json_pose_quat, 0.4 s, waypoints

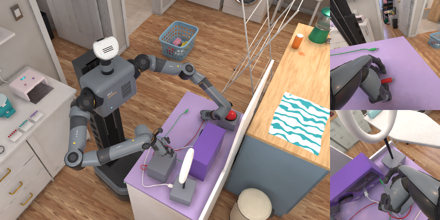R 518 0 1075, 5 82 -57, 69 -45 -57, 15, tips 17 25 108, 26 69 109, 6 44 75, -13 41 67. L 470 466 852, -5 44 -89, 91 38 14, 15, tips 17 -25 107, 26 -68 109, 6 -44 75, -13 -40 67. Base. Camera 1041 -643 2421, -41 47 -78, 75 67 1
{"right": {"position": [0.518, 0.000, 1.075], "rotation": [0.419, -0.829, -0.317, -0.193], "gripper": 0.015, "thumb": [0.017, 0.025, 0.108], "index": [0.026, 0.069, 0.109], "middle": [0.006, 0.044, 0.075], "ring": [-0.013, 0.041, 0.067]}, "left": {"position": [0.470, 0.466, 0.852], "rotation": [0.143, -0.526, -0.819, -0.179], "gripper": 0.015, "thumb": [0.017, -0.025, 0.107], "index": [0.026, -0.068, 0.109], "middle": [0.006, -0.044, 0.075], "ring": [-0.013, -0.040, 0.067]}, "base": [0.000, 0.000, 0.000]}

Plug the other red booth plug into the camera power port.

{"right": {"rotation": [0.418, -0.826, -0.324, -0.195], "gripper": 0.016, "thumb": [0.017, 0.024, 0.108], "middle": [0.006, 0.044, 0.076]}, "left": {"position": [0.470, 0.466, 0.849], "rotation": [0.140, -0.530, -0.817, -0.180], "gripper": 0.014, "thumb": [0.017, -0.024, 0.107], "index": [0.026, -0.068, 0.108], "ring": [-0.013, -0.040, 0.066]}, "base": [0.000, 0.000, 0.001]}
